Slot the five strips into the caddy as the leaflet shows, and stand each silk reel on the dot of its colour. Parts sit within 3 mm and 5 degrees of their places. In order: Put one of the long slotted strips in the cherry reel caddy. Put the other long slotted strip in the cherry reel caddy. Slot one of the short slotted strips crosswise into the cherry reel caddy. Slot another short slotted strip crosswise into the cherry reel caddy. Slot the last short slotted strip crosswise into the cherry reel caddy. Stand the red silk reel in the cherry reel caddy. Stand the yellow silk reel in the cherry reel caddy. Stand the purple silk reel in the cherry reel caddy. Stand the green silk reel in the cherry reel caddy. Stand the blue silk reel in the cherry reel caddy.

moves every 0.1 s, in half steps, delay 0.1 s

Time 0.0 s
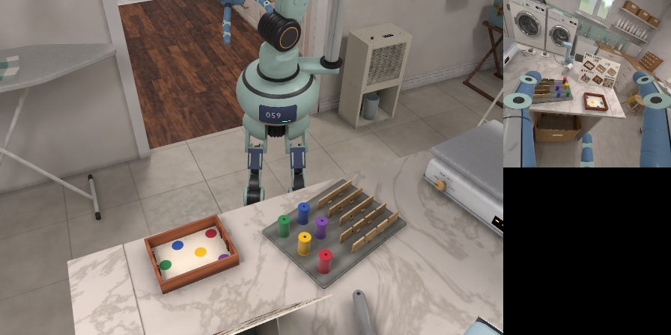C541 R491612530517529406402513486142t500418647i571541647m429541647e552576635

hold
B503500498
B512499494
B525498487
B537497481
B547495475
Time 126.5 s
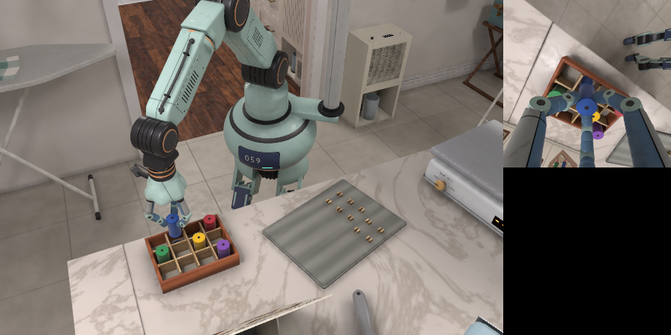C541 R450698431499600500589500546025t500480646i517510646m481511646e483596501

R500540500
R500540500
R500534500
R500524500
R500514500
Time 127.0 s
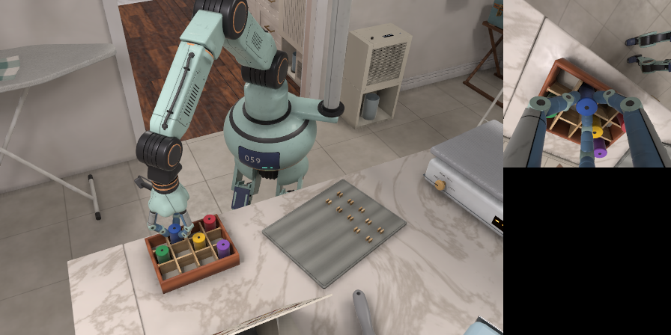C541 R450708431498600500589501546025t500480646i517510646m481511646e482599498

R500506500
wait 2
Rt500510496i487492494m514492494
Rt500501500i499500500m501500500
Rt500498500i502501500m498501500
Rt500496500i503502500m497502500
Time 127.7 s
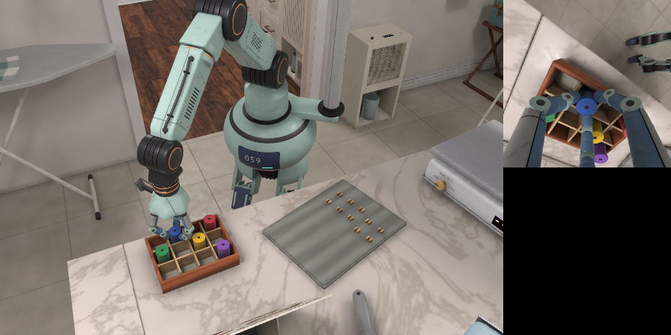C541 R450709431498600500589502546027t500478647i518510647m480512646e482600497

Rt500492500i508505500m493504500
Rt500491500i509506500m493504500
Rt500495500i510506500
Ri507505500m495503501
Ri505503500m496502501
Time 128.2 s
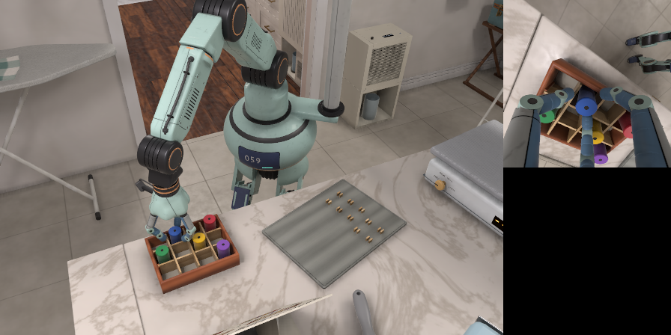C541 R450710431498600500589502546046t500469646i527516646m474515646e482600497

R500500500i499500500
Ri497498500m496502501
R500498500
R500492500m497501501
R500484500m500500501
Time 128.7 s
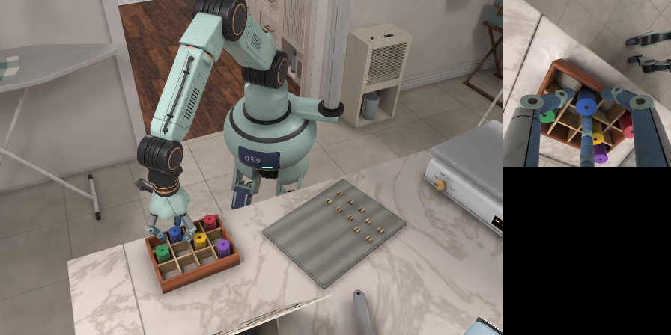C541 R450709431498600500589502546048t500469646i527516646m470517647e482600497

R502468500498500502500m502499500
R502448502496500501500m504498499
R506438511489500506500
R510440522477500511500m502499500
R514450530470500514500
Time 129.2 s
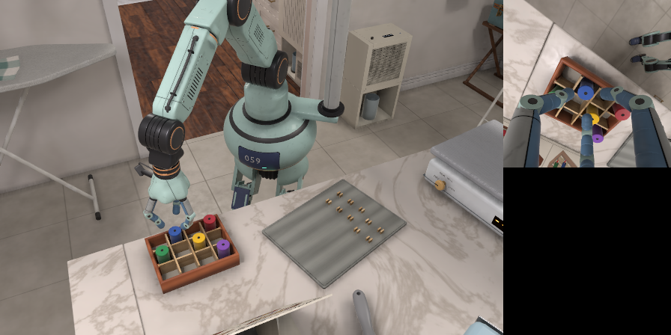C541 R451696433493599490588510546046t500469646i527516646m473515646e487590507

R515464534466500515500
R515476534466498515500
R515482536468498516500
R518482541468500516500
R523480546466500515500
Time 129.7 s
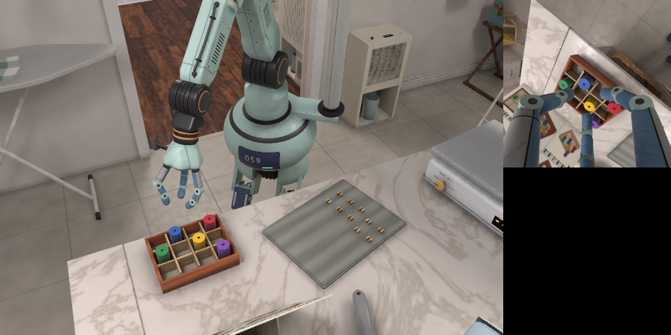C541 R455688442480589460584537539045t500470646i527516646m473515647e497577528

R527472555470500514500
R529464566477500511500
R528464559484500507500
R520472541
R511482523498500502500
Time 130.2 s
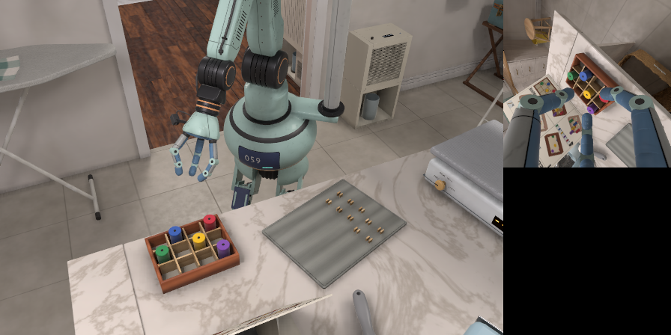C541 R461680456472577443581551530045t500470646i527516646m473515647e505572546

R506490511
R503494507
R501496504500500500500
hold
hold
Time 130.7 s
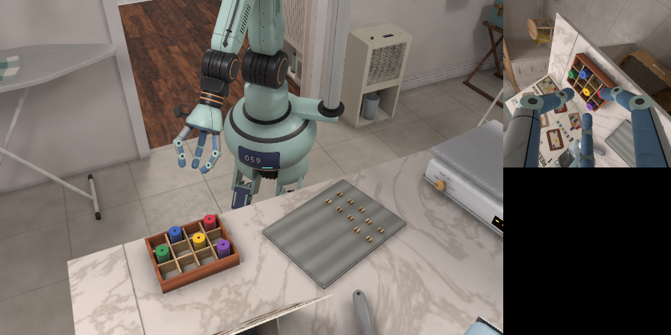C541 R462677458472577443580552530045t500470646i527516646m473515647e508571553

hold
hold
hold
hold
hold
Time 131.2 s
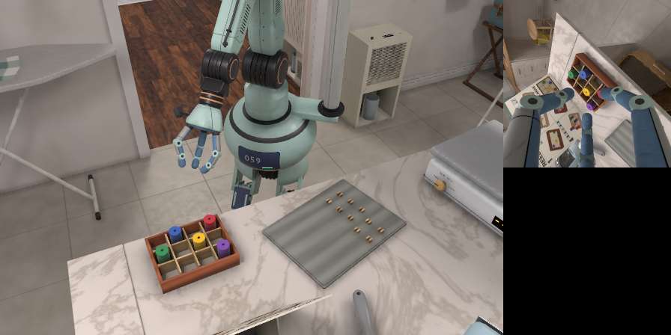C541 R462677458472577443580552530045t500470646i527516646m473515647e508571553

hold
hold
hold
hold
hold
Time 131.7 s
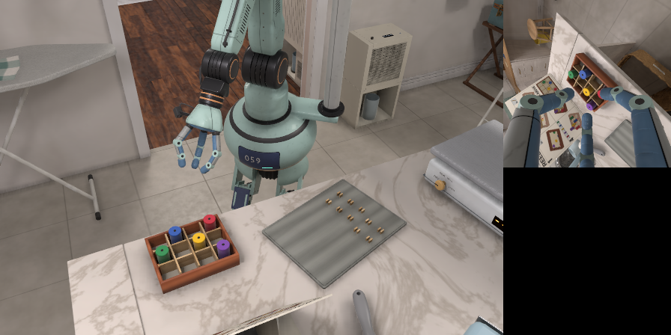C541 R462677458472577443580552530045t500470646i527516646m473515647e508571553

done
